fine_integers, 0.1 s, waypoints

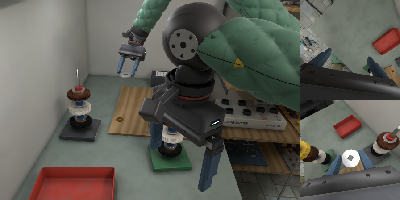R 492 -794 320, 59 38 -71, 54 -84 0, 55. L 825 -125 475, 0 0 -100, 0 -100 0, 110. Base. Camera 1091 112 777, -56 -68 -48, -79 61 6
49161,-79392,32045,-26099,-7632,-10793,5451,82534,-12487,47505,-31388,-12,35,11000,0,0,0

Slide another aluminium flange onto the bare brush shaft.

55230,-83674,36435,-27504,-4731,-11396,4472,82524,-12401,47497,-31401,-14,20,11000,-5,-3,-6
